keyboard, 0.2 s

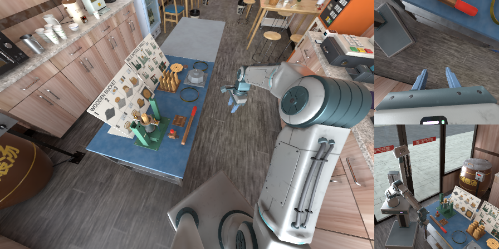R 262 574 470, -1 100 0, -16 0 99, 46. Base. Head 56 59. Camera 1532, 0 85 52, 100 0 0

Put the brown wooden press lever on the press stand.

B 22 1 7.0
